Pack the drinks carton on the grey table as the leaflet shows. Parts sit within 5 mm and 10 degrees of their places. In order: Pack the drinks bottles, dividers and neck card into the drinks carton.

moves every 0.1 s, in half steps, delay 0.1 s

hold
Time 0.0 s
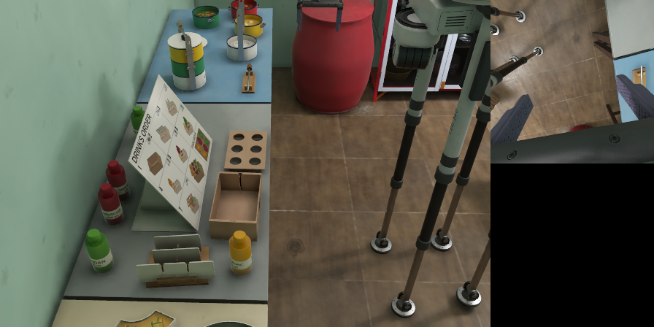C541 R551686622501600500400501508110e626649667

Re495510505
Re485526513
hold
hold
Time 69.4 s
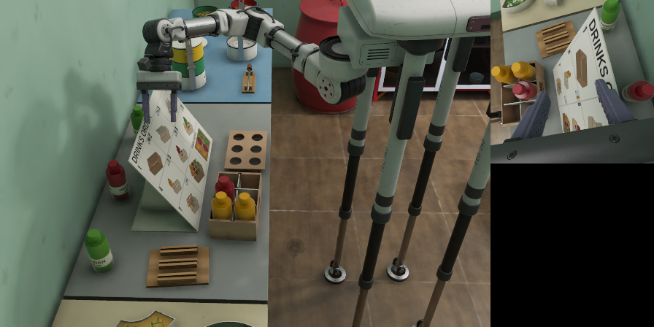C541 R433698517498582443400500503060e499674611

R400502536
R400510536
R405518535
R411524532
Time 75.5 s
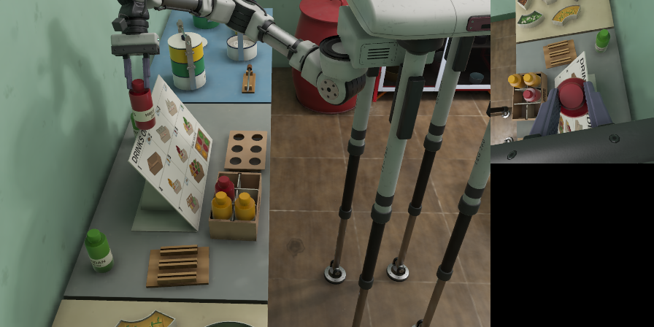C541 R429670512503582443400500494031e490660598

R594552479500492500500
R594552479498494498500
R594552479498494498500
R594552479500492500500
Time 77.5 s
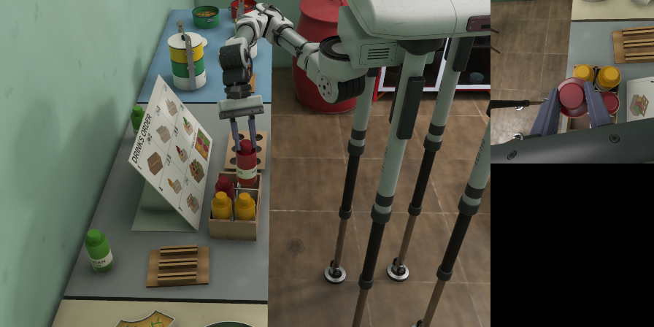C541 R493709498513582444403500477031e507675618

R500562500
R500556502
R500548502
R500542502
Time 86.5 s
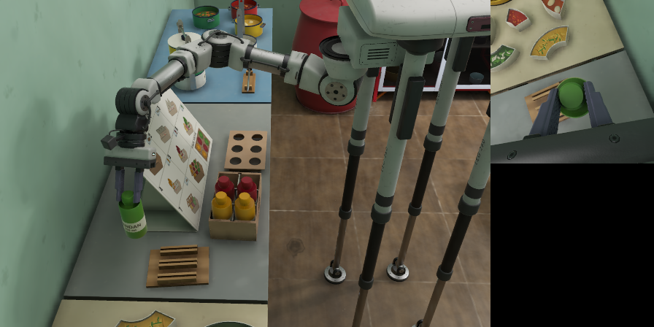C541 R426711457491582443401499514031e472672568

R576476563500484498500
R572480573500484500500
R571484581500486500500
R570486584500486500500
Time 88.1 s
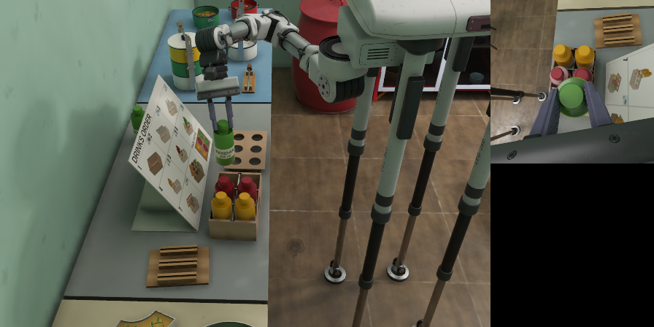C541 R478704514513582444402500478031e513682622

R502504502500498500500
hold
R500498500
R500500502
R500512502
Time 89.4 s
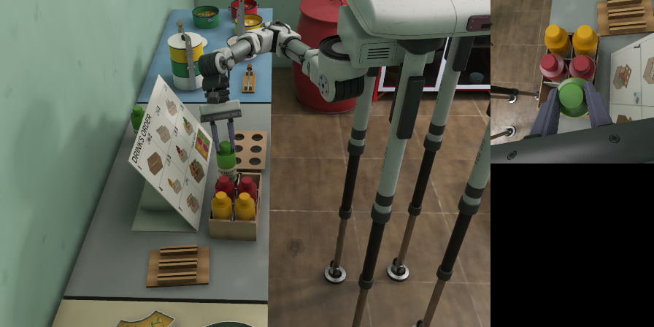C541 R479723515513582444403500477031e517693624

R500550500
R500552500
R500548502
R500536502
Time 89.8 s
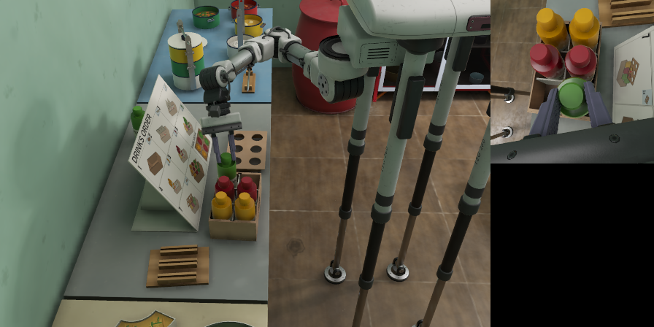C541 R479734515513582444403500477031e518698624

R500522500
R500510500
hold
hold
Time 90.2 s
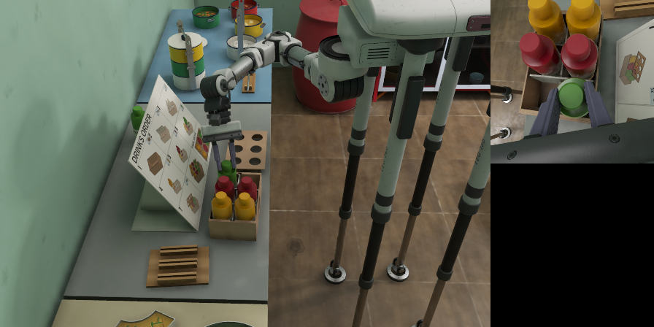C541 R478740515513582444403500477031e519701624

hold
hold
hold
R502498500
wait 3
R502502500
R502508498500502500516
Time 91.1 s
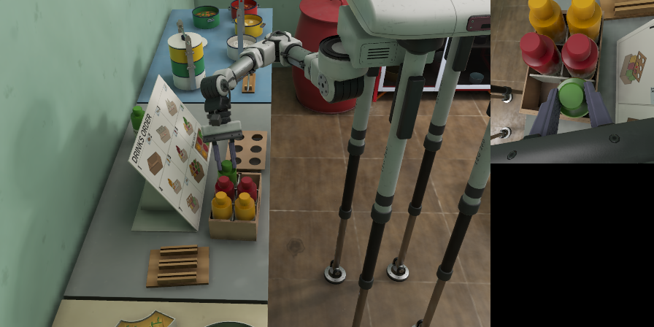C541 R479740515513582444403500477031e519701624

hold
hold
hold
hold
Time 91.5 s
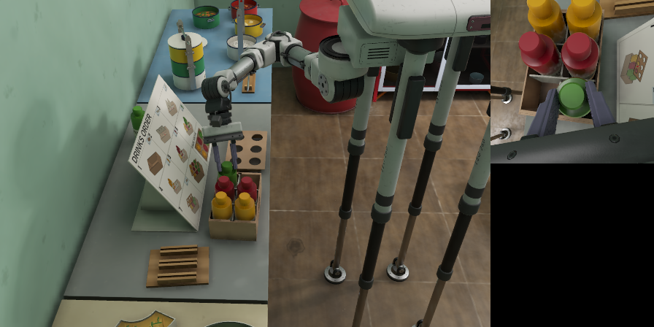C541 R479741515513582444402500478042e519701624

hold
R500498500
R500490502
R499480506
R497472514
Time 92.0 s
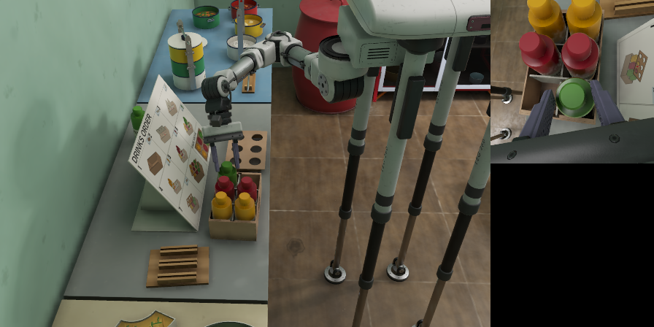C541 R479740515513582444402500478047e519701624

R493466525500502500513
R489466541500506500500
R484470558500510500500
R478478575500512500500
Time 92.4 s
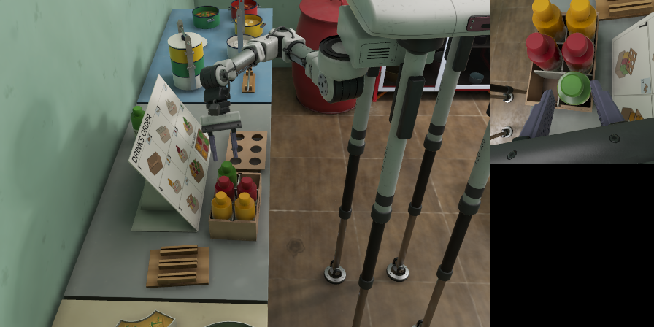C541 R477733520512582444402500480047e523698626

R473486588500514500500
R471494598500516500500
R470498604500518500500
R469500606500518500500
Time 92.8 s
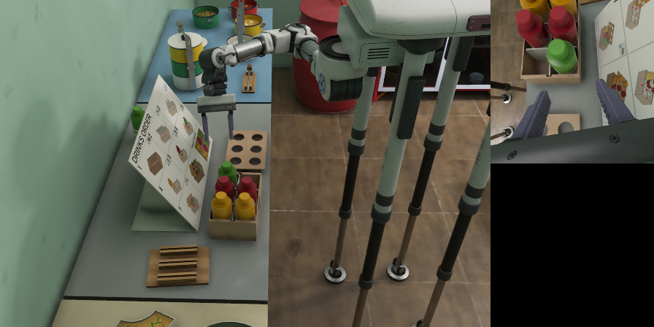C541 R472730538506582443400500490060e536697631

R470498604502518500500
R470498604502518500500
R470498604500518500500
R470498604500518500500
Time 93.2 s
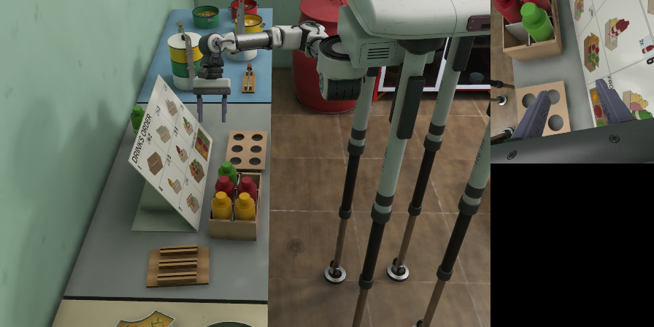C541 R465729561498582443400500504060e547698633

R470498604502518500500
R470500604502518498500
R466500601500520500500
R458498589500520500500
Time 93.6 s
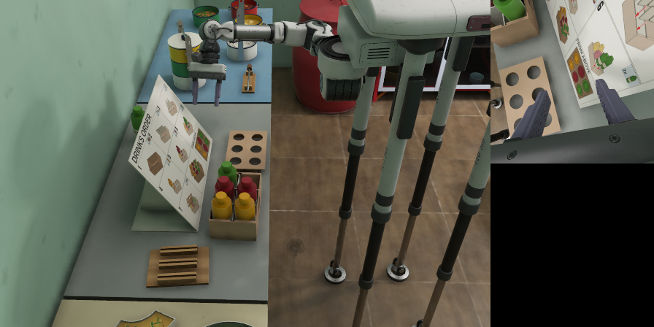C541 R458729583490582443401500517060e551697633

R447498575502518500500
R431498553502518500500
R419500534500518500500
R407500515500518500500
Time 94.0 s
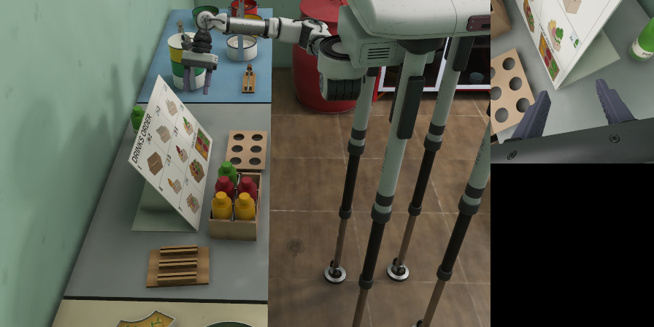C541 R447728599483582445405500531060e546696633

R396500500500518500500
R391498493502518500500
R393498492502518500500
R404500490500516502500
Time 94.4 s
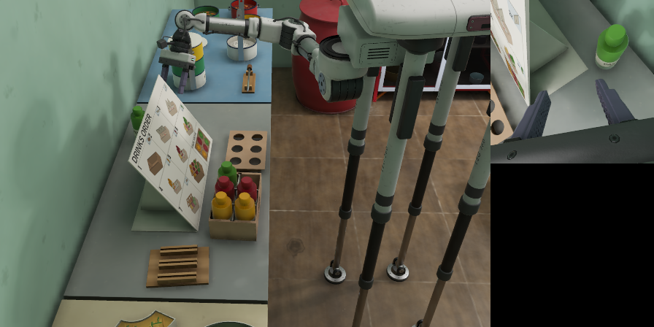C541 R425728601476582448409501543060e529693629

R418500491500514502500
R436500492502512502500
R454500494502508500500
R476500497500504500500
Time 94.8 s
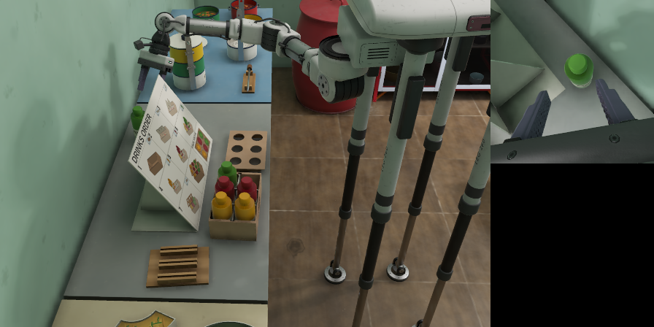C541 R408728600470582451414500552060e515691623

hold
hold
hold
R496506491
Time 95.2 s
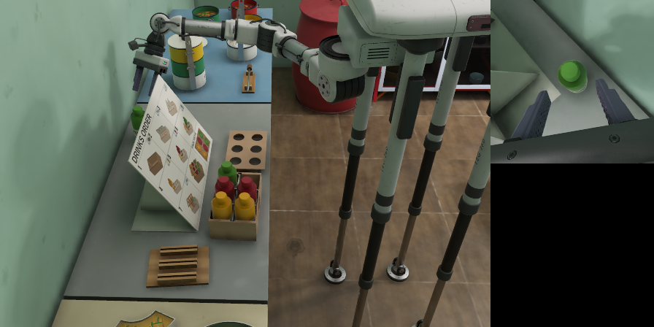C541 R405728599470582451415500553060e513691622

R491512484
R487522477
R485530474
R484536472
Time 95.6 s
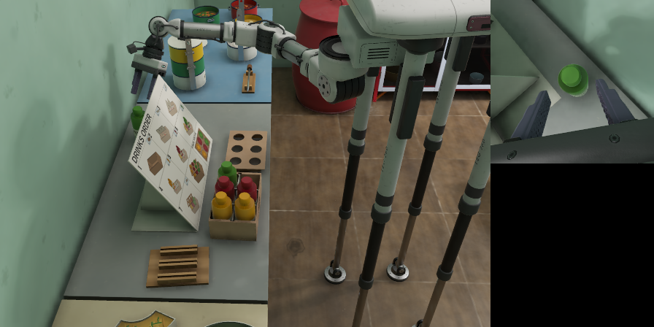C541 R403731596469582451415500553060e511692621

R485538474
R488534479
R489526485
R492518488
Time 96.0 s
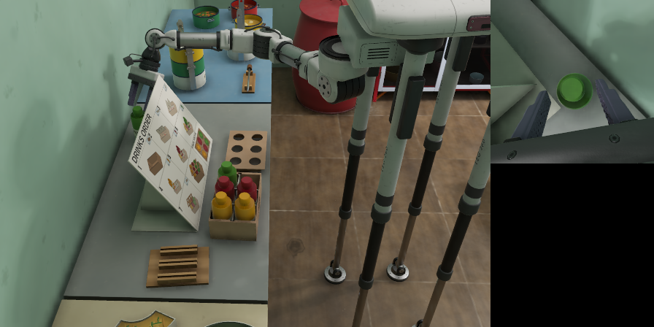C541 R400738591470582451415500553060e509695619

R495512493
R498506498
hold
R500500500500500500462
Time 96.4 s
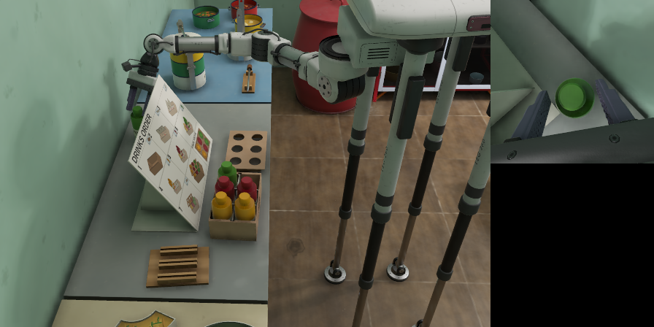C541 R399741589469582451415500553060e508697618

hold
hold
hold
hold
hold
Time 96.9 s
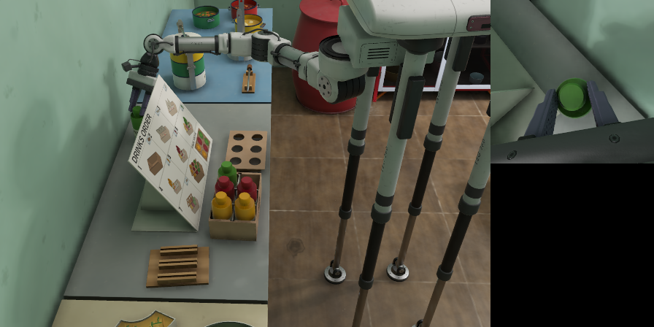C541 R399741589470582451415500553032e508697618

hold
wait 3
R500488500
R502474500
R500452500
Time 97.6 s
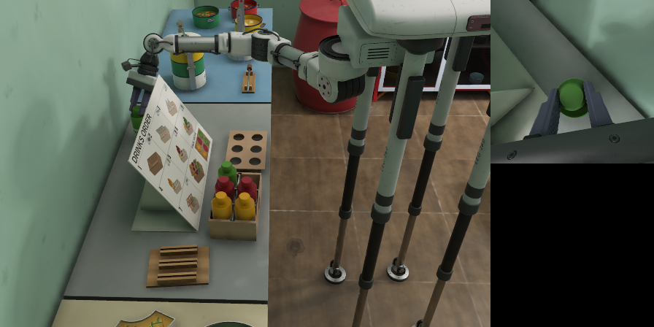C541 R399740589470582451415500553031e507697618

R500432500
R500410500
R502400500
R503392497
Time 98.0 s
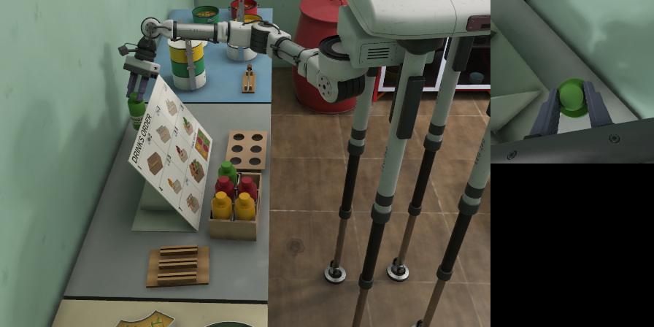C541 R399724589470582451415500553031e507690618

R504390489500498500500
R509392477500492502500
R514398464500488502500
R519404451500484500500
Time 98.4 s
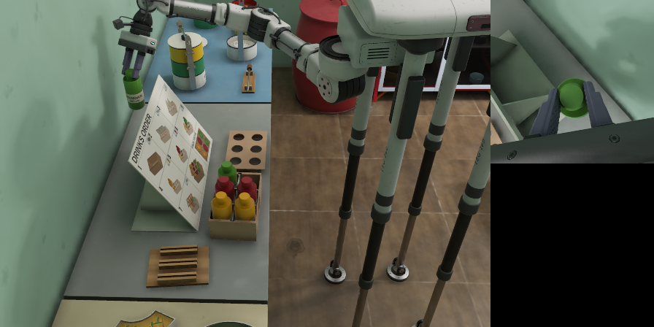C541 R401702586471582450413499550031e506678617

R521408439500482500500
R524412434500480500500
R527412432500478500500
R527414432500478500500
